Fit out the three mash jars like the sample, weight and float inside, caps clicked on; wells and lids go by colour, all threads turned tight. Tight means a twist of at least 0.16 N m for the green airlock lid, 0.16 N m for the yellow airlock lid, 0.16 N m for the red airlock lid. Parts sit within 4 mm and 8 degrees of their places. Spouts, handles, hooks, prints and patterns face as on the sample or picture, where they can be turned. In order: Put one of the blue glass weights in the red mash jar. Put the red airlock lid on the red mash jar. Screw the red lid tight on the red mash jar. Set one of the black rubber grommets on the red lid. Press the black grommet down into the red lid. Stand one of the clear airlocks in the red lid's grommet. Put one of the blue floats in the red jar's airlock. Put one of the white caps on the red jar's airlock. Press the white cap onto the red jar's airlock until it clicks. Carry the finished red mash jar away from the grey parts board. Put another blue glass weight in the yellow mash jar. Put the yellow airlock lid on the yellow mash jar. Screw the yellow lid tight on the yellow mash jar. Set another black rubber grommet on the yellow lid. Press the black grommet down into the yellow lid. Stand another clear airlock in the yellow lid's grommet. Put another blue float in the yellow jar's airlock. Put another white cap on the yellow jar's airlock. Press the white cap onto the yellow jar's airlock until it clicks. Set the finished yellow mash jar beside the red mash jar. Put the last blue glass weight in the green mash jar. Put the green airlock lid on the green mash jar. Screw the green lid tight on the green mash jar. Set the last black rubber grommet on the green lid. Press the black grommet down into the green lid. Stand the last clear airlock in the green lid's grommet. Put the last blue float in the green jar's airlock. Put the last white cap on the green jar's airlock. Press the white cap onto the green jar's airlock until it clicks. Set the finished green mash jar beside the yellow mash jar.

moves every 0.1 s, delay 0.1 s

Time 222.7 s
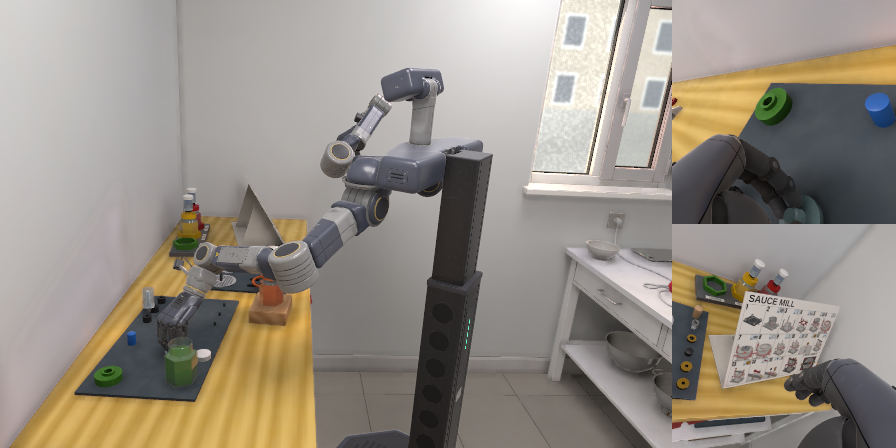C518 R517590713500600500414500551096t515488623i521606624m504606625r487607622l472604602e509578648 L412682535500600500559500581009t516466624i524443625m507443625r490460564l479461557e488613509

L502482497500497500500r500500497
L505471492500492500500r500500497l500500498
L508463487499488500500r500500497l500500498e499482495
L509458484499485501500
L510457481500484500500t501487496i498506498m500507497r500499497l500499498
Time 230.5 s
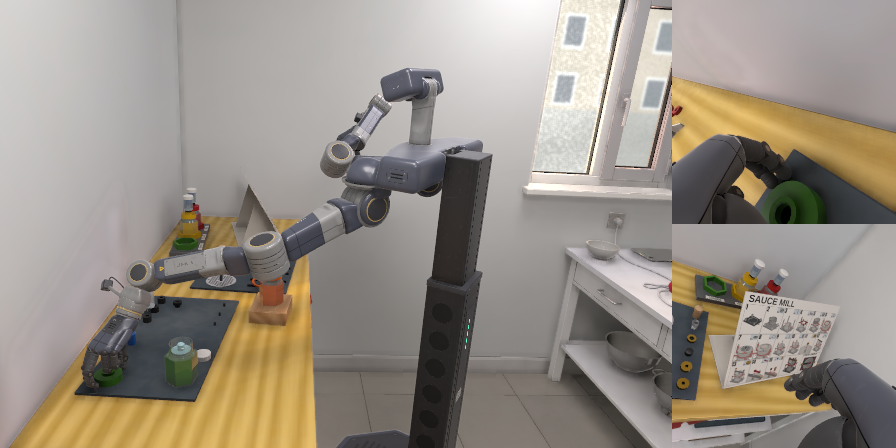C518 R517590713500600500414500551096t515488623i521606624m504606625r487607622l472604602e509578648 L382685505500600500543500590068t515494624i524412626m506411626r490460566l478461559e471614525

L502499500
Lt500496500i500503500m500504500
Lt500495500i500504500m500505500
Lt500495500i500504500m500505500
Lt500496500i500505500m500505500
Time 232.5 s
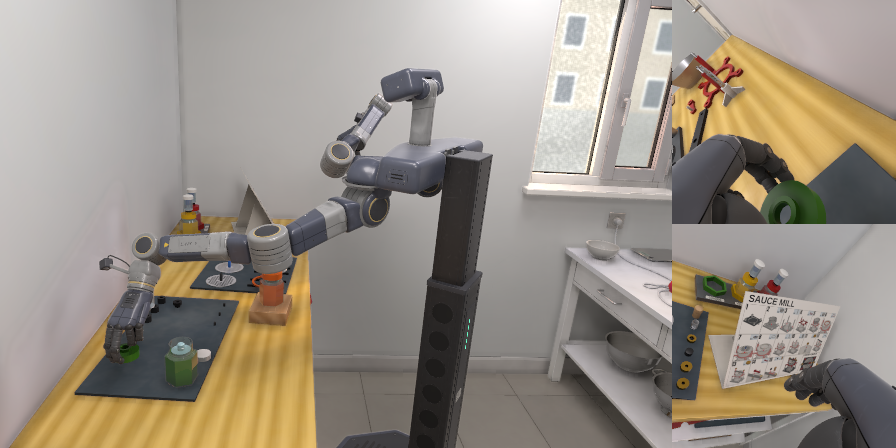C518 R517590713500600500414500551096t515488623i521606624m504606625r487607622l472604602e509578648 L394668506500600500510500600052t515487624i524421625m506420625r490460557l479460552e474607519

L528476502500480500500e503489494
L530479503501480499500e505492494
L531483503501481499500r500499499l500499499
L532488503501481500500
L534494503500481500500
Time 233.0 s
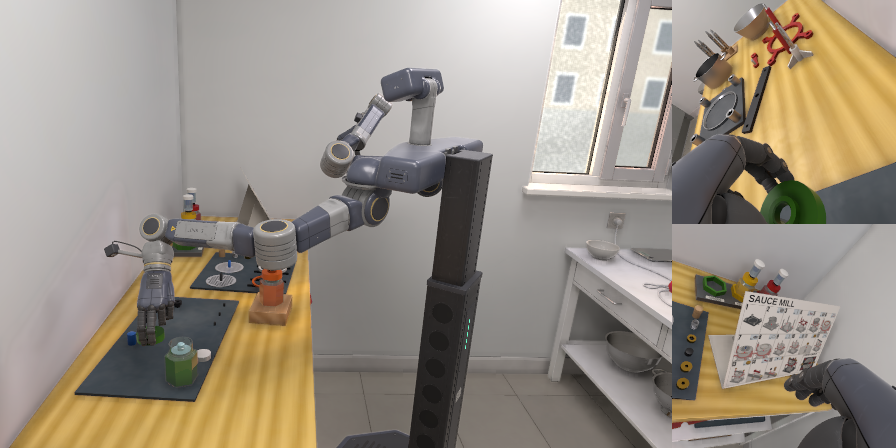C518 R517590713500600500414500551096t515488623i521606624m504606625r487607622l472604602e509578648 L409657507500600500474500597052t515487624i524421625m506420625r490458556l478458551e478602514

L534498503500481499500e510502492
L530501503500484499500e509496492
L524502502500486500500e505492494
L514502502501483500500e496489501
L505501500501477499500e487486509
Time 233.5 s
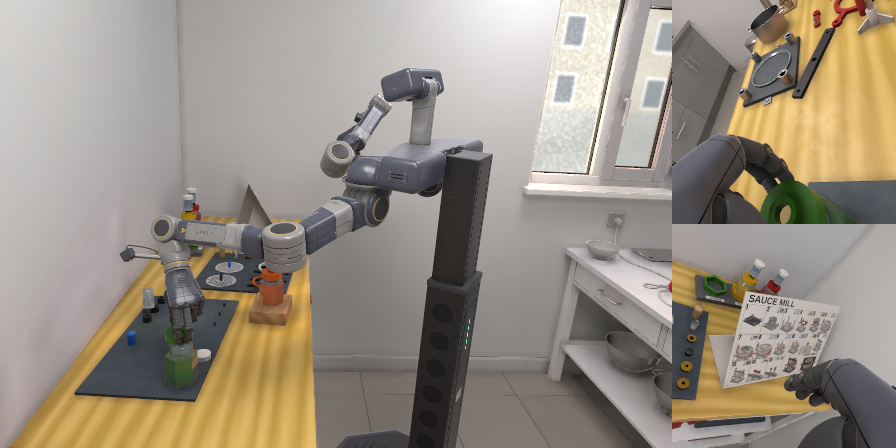C518 R517590713500600500414500551096t515488623i521606624m504606625r487607622l472604602e509578648 L424657509499600500445500584052t515487624i524421625m506420625r490458556l478458551e483602509

L501499500500466499500e479484517
L501499501500457500500e475482521
L501498501500462501500e480483518
L501498500500473501500e487488513
L502498500500486500500
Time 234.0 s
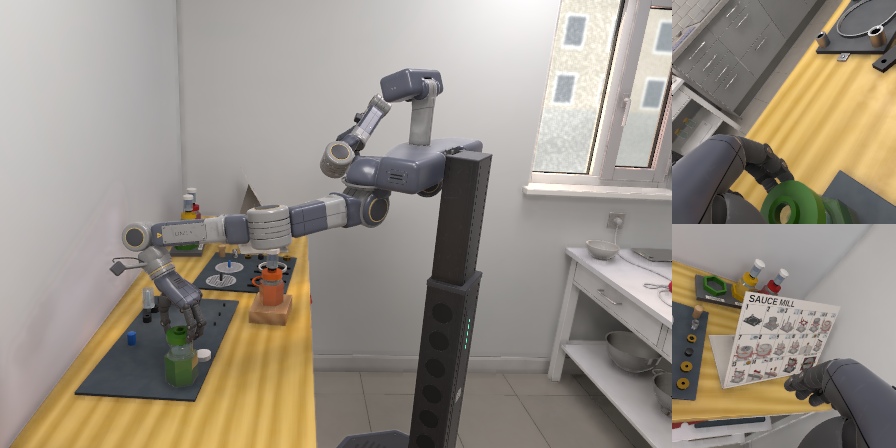C518 R516590713500600500414500551096t515488623i521606624m504606625r487607622l472604602e509578648 L424658509500600500406500535052t515487624i524421625m506420625r490458556l478458551e474593516

L502498500501495500500
hold
hold
hold
hold
L503500501
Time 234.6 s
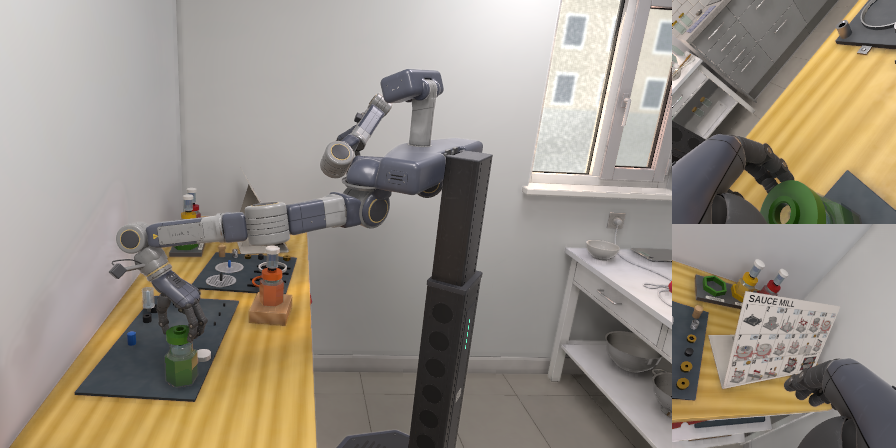C518 R517590713500600500414500551096t515488623i521606624m504606625r487607622l472604602e509578648 L424657509500600500404500527052t515487624i524421625m506420625r490458556l478458551e472592518

hold
hold
hold
L501503501499500500500i498515498m501515497r499499500
L501507502
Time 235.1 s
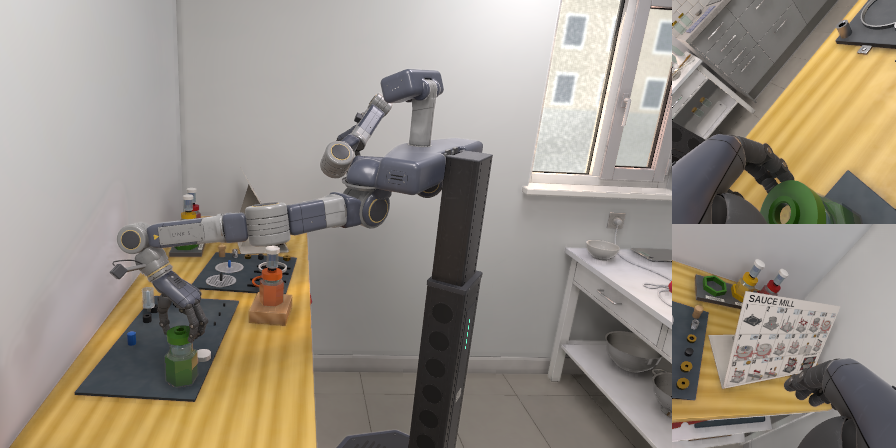C518 R517590713500600500414500551096t515488623i521606624m504606625r487607622l472604602e509578648 L424658509500600500404500527052t515487624i524421625m506420625r490458556l478458551e473592518

L501508502
L502508501
L502508500
L502507500499502500500
L502504500499510500500
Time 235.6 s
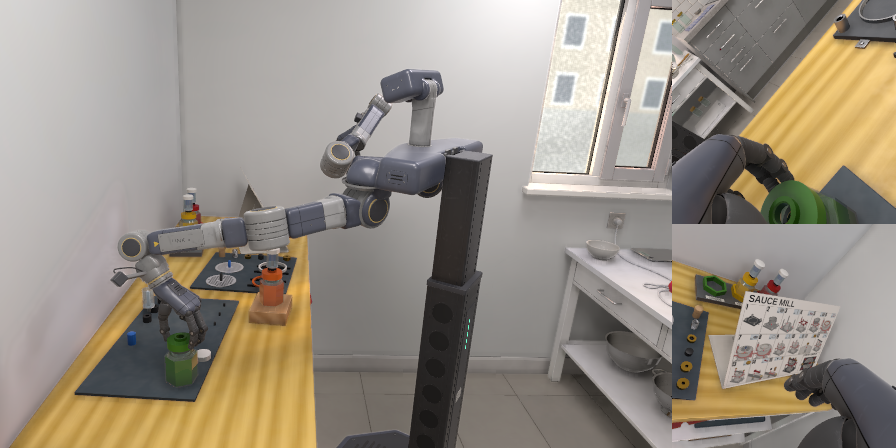C518 R517590713500600500414500551096t515488623i521606624m504606625r487607622l472604602e509578648 L424663509500600499404500527052t514487624i524421625m507420625r489457556l478458551e472595519

L502502500500520500500e503493495
L501502500501533500500
L501502500500544500500
L501502500500549500500e518481483
L501502500500551499500
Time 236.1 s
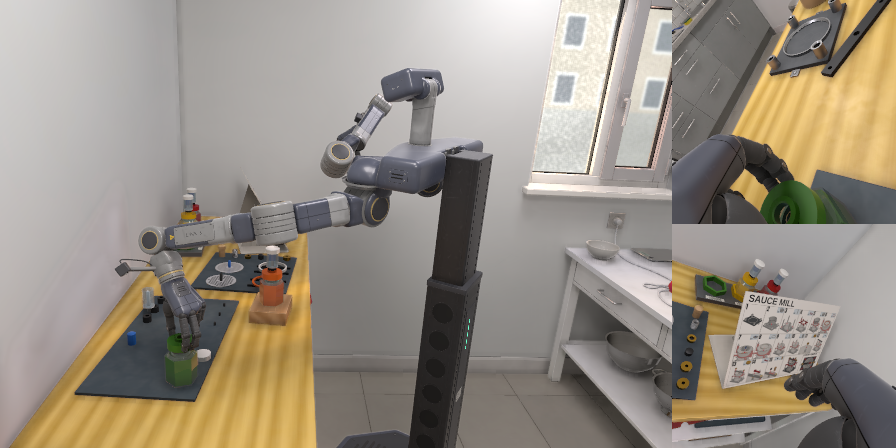C518 R517590713500600500414500551096t515488623i521606624m504606625r487607622l472604602e509578648 L424663509499600499433500574052t515487624i524421625m507420625r489457556l478458551e477590514

L502502500500551499500
L502502501500551499500e528484481
L502502501500551500500
L502502500500550500500e535485482
L502502500500550499500
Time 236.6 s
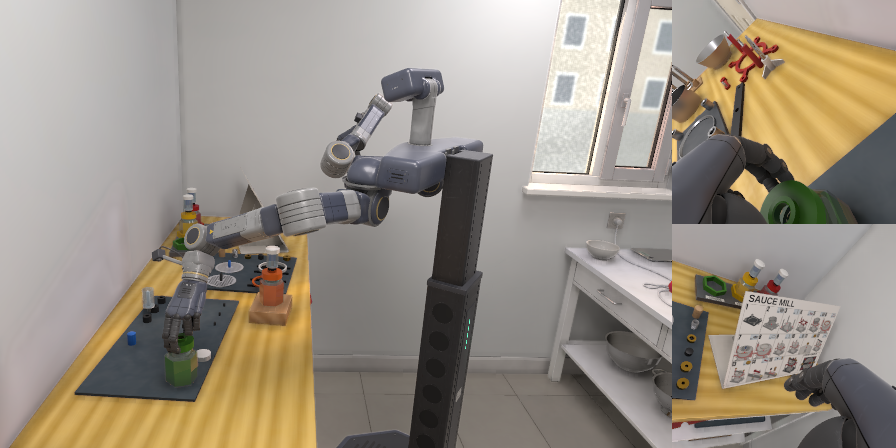C518 R517590713500600500414500551096t515488623i521606624m504606625r487607622l472604602e509578648 L424663509499600500520501598052t515487624i524421625m507420625r489457556l478458551e491580504

L502502501500551499500e540488485
L503502501500551500500
L503502501500549500500t503470494i498515498e534489492
L503502500500539500500
L502502500500527500500e512497498
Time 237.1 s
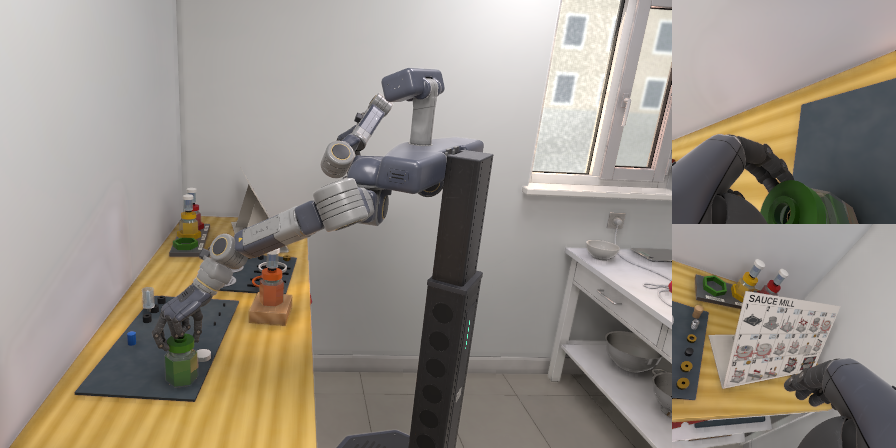C518 R517590713500600500414500551096t515488623i521606624m504606625r487607622l472604602e509578648 L424663509500600500589500545052t515487624i524421625m507420625r489457556l478458551e511574497

L502502500500515500500
hold
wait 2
L502501500t501484498i499508499m500508499
Lt501500500i500501500m500501500
L502500500t500501500i500499500m500499500
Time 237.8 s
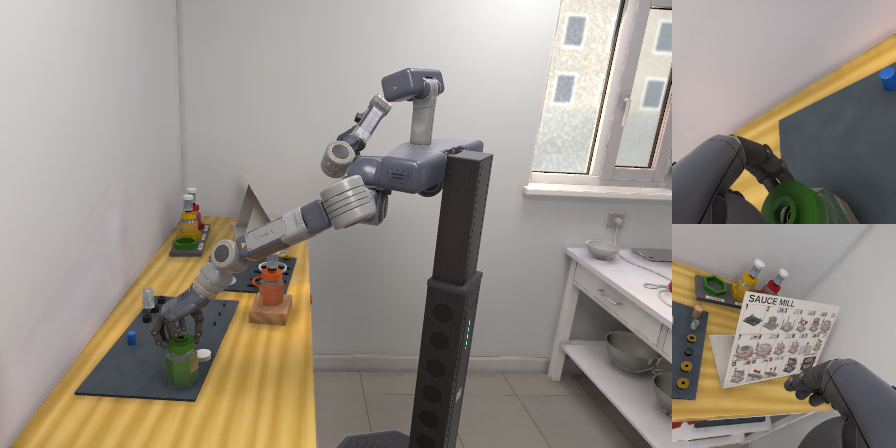C518 R517590713500600500414500551096t515488623i521606624m504606625r487607622l472604602e509578648 L424663509500600500596500528053t516488624i524421625m507420626r489457556l478458551e515572497

L502500500500498500500t500502500i500497500m500497500
L503500500500491500500t500503500i500496500m500496500
L502499501500481500500t500506500i500493500m500493500r500501502l500501501
L501498501500467500500t499505500i500494500m500495500r501503503l501503503e482510502
L501498500500456501500t499502500i500497500r500502506l500501503
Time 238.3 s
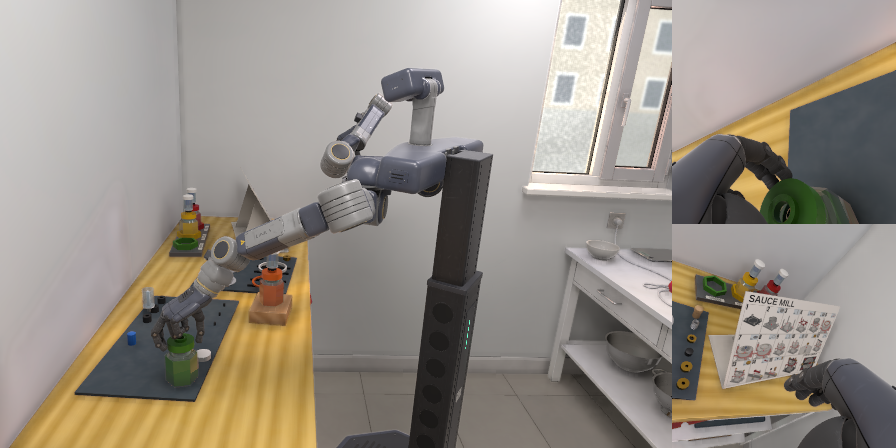C518 R517590713500600500414500551096t515488623i521606624m504606625r487607622l472604602e509578648 L424663509500600500588500547066t516494624i524414625m507413626r490458557l478459551e514574497

L500499501499451501500r500501504l500500504e460511511
L500499500499449500500t500499500r500500503l501501505
L501499500500449500500r500500502l501500503e456513518
L502499500500450500500r500500502l500500502
L502499501500450500500r500500502l500500502e462516521
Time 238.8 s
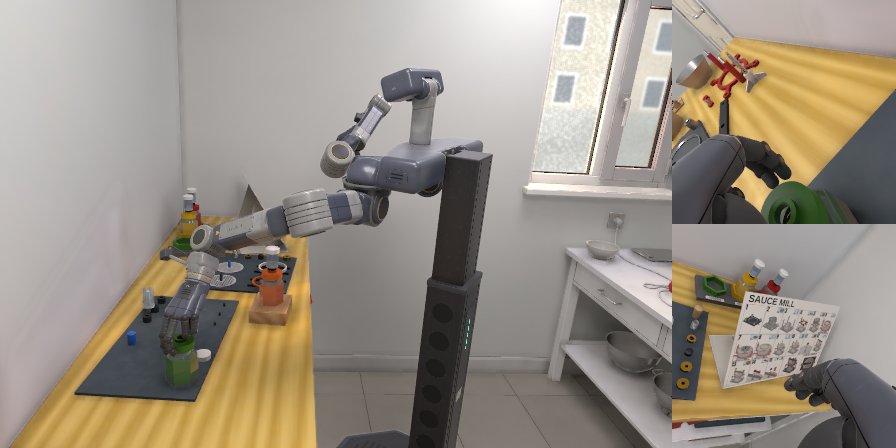C518 R517590713500600500414500551096t515488623i521606624m504606625r487607622l472604602e509578648 L424663509499600500516500599068t515495624i524412625m507412626r490460563l479460557e495580502

L502499501500450499500r500500502
L501499501500450500500r500500502e470517522
L502500501500450500500
L502499501500451500500
L502499500500453500500
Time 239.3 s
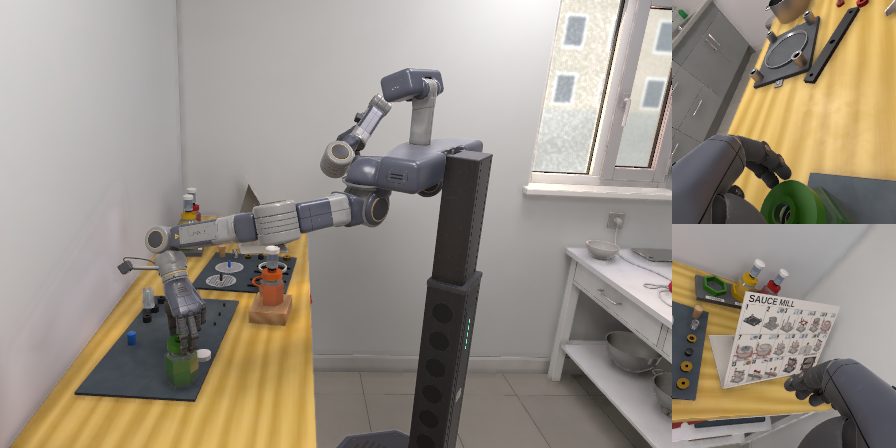C518 R517590713500600500414500551096t515488623i521606624m504606625r487607622l472604602e509578648 L424663509500600500430500571068t515494624i524412625m507412626r490460566l478461559e478589512

L502499500500462500500e485513517
L502499500500474500500
L502499500500487500500
L501499500500496500500
hold
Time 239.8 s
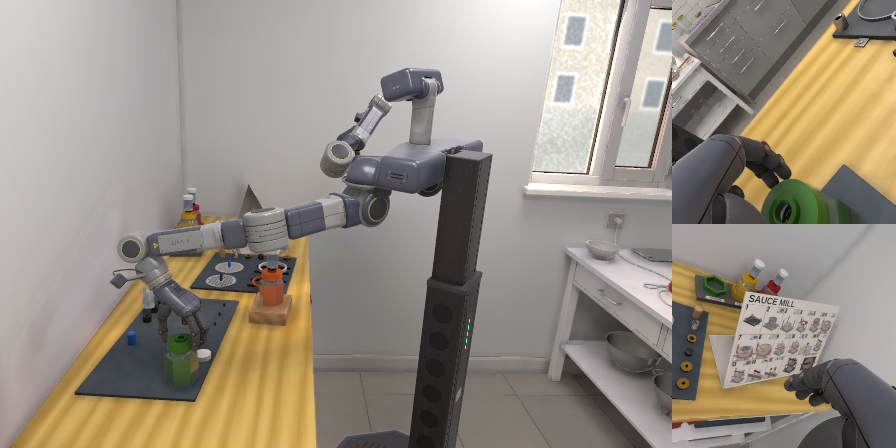C518 R517590713500600500414500551096t515488623i521606624m504606625r487607622l472604602e509578648 L424663509501600500404501527068t515494624i524412625m507412626r490460566l478461559e472596519

hold
L502499500
hold
Lt500495500i500505500m500505500
hold
Li500505500m500505500
Lt500496500i500505500m500505500
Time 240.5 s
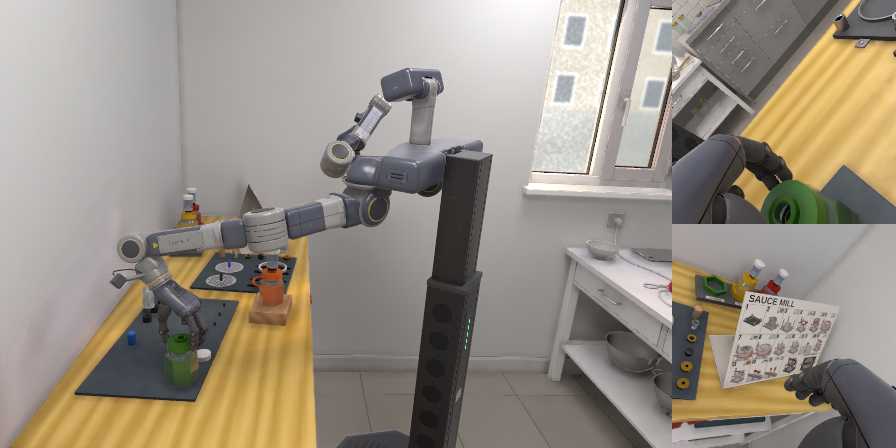C518 R517590713500600500414500551096t515488623i521606624m504606625r487607622l472604602e509578648 L424663509501600500404501528060t515491624i524416625m507416626r490460566l478461559e472596519

Lt500496500i500505500m500505500
Lt500501500i500501500m500502500
Lt500490500i499504500m499505499r500500499l501500499
Lt501478497i499510499m499510497r500500497l501500497
Lt502470494i499514498m499514496
Lr500500497l500500497
L502500500500502501500t502470493i499516497m500516496r500500497
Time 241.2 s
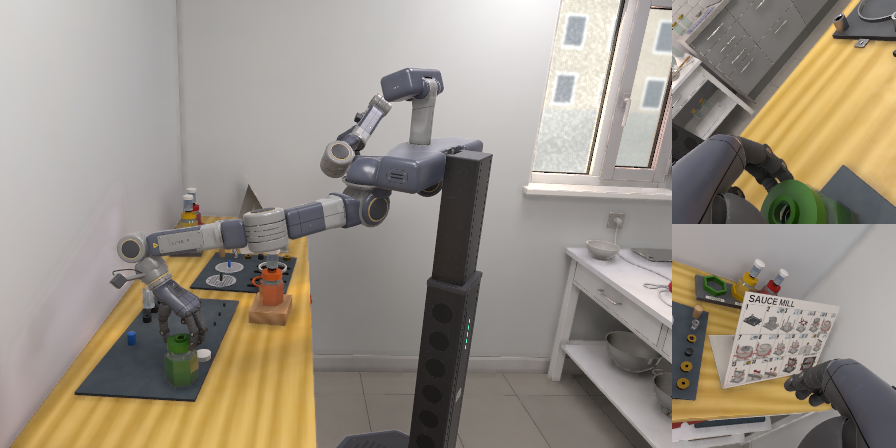C518 R517590713500600500414500551096t515488623i521606624m504606625r487607622l472604602e509578648 L424663509501600500404501528053t515488624i524420625m506420625r490460563l479460557e472596519

L502502500500507501500t502471494l501499498
L502503500500513500500r500500497l501499498
L501503500500518500500
L500503500500527500500t502469494m500514497r500499497l500500498e507491492
L500503500500538500500
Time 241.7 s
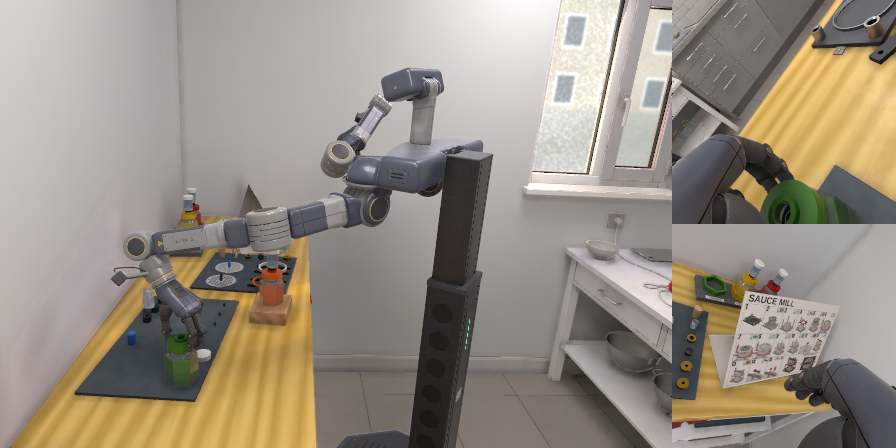C518 R517590713500600500414500551096t515488623i521606624m504606625r487607622l472604602e509578648 L424663509501600500410501544052t515488624i524421625m506421625r490460559l479459554e473595517

L501503501500546500500l500499498e517485483
L501503501501549500500
L501503501501549500500r500499499l500499499e524483481
L501503501500549500500
L501503501500549499500e529484482
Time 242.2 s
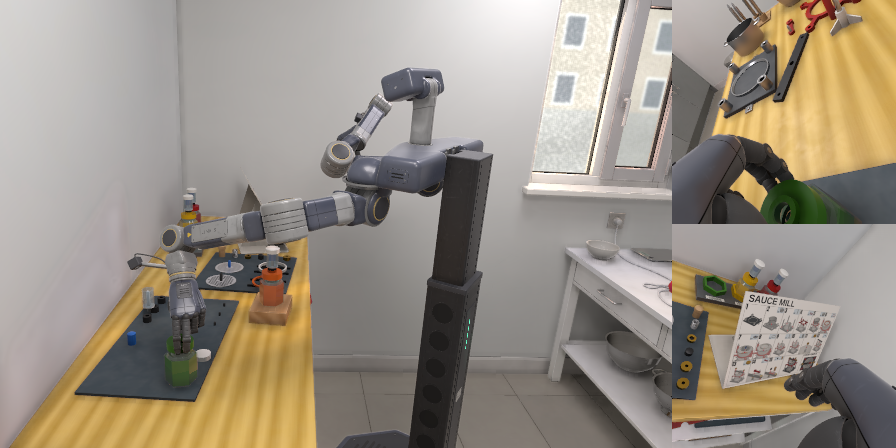C518 R517590713500600500414500551096t515488623i521606624m504606625r487607622l472604602e509578648 L424664509500600499470501595052t515488624i524421625m506421625r490459557l479458551e484586508

L502503501501549499500r499498499
L502504501501549500500e538486482
L502504501501549500500e538488485
L502504501500549499500e538491487
L502504502500549499500e535492490
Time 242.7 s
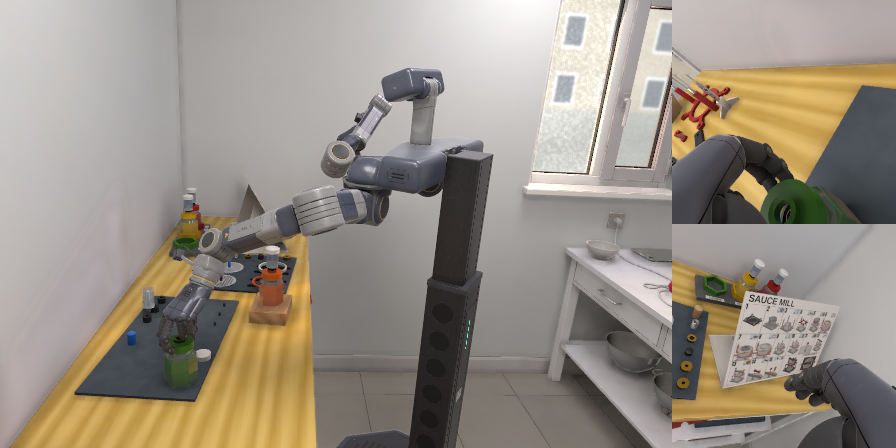C518 R517590713500600500414500551096t515488623i521606624m504606625r487607622l472604602e509578648 L424664509500600499556501583052t515488624i524421625m506421625r490457556l478458551e502578499

L503504501501543500500e526490495
L503504501501533500500
L503504501500520500500
L502504501500509500500
hold
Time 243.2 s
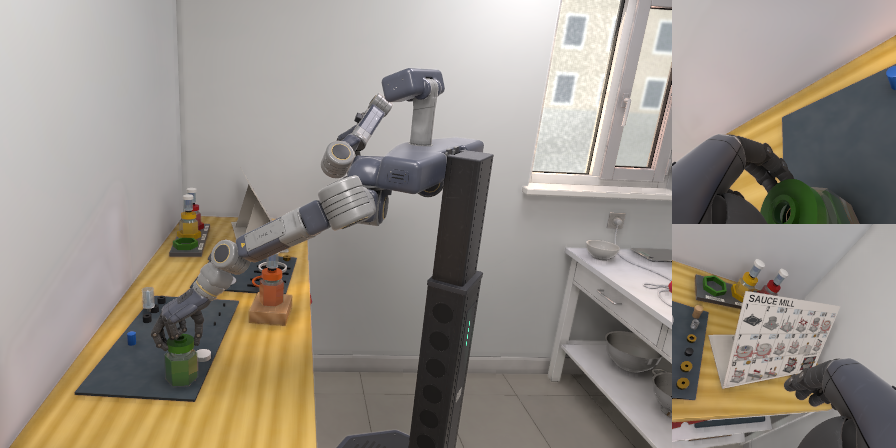C518 R517590713500600500414500551096t515488623i521606624m504606625r487607622l472604602e509578648 L424664509499600499595501530052t515488624i524421625m506421625r490457556l478458551e514572497

hold
L502503500t502477496i498511499m500510498
L502501500t501492500i499504500m500504500e502505498
L502500500t500501500i500499500m500499500e502505498
L502500500501498499500t500502500i501498500m500498500
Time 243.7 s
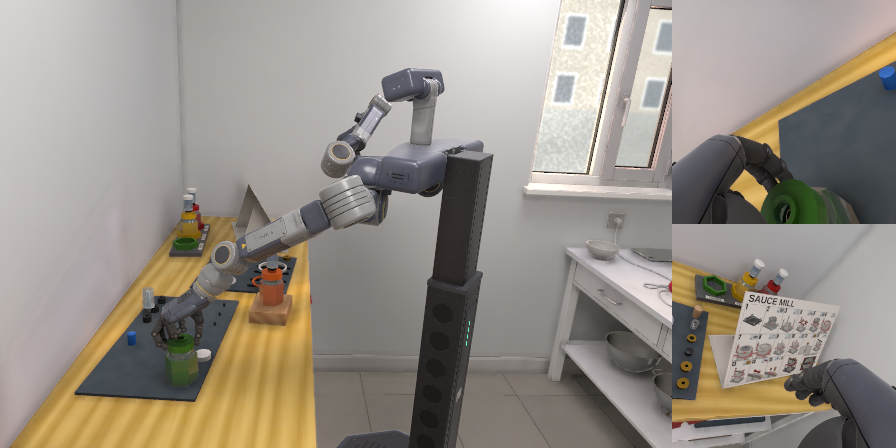C518 R517590713500600500414500551096t515488623i521606624m504606625r487607622l472604602e509578648 L424664509499600499596501528053t515488624i524420625m506421625r490457556l478458551e515573497

L503500500500490499500t500502500i500497500m500497500
L502500501500480500500t500504500i500496500m500496500
L501499501500467501500t500505500i499493500m500493500r500502504l501502502e482513502
L501499500500456501500i500496500m500495500r500501503l501503503
L500498501500451501500t500501500r500502507l500502506e461510511
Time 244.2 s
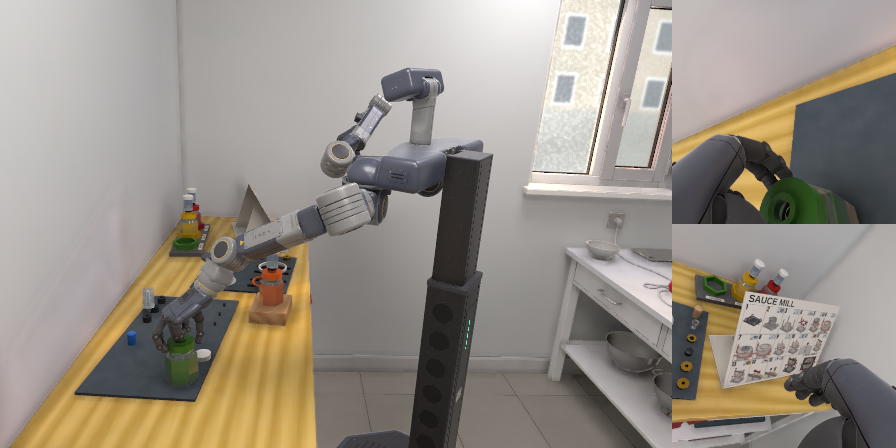C518 R517590713500600500414500551096t515488623i521606624m504606625r487607622l472604602e509578648 L424664509500600500584500554065t515493625i524414625m506414625r490458557l478459552e512576497

L500499501500450500500
L501498500499450499500r500500504e456512518
L502499500500450499500r500500502l501500502
L501499501500450500500r500500502e461516522
L502500501500450500500l501500502
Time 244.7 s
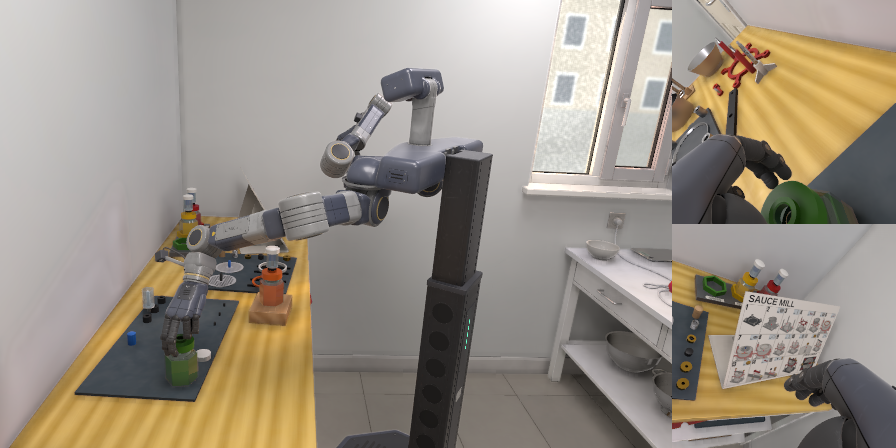C518 R517590713500600500414500551096t515488623i521606624m504606625r487607622l472604602e509578648 L424664509500600500507500600068t515495624i524412625m506412625r490459564l478461558e491583503

L502499501500450500500r500500501l500500501
L502499501500450500500e473518522
L501499500500451500500
L501499500500453500500
L502500500500462500500
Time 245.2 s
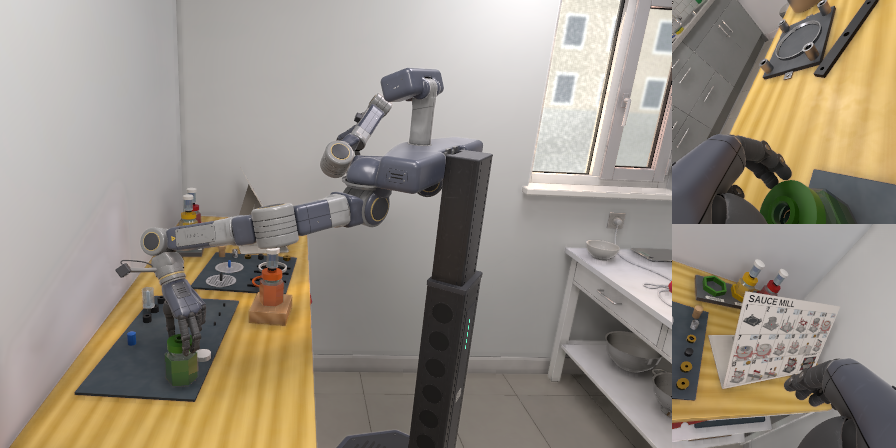C518 R517590713500600500414500551096t515488623i521606624m504606625r487607622l472604602e509578648 L424664509500600500424500565068t515495624i524412625m506412625r490460566l478461560e476592514

L502499500500473500500
L502499500500486500500
L502499500
hold
hold
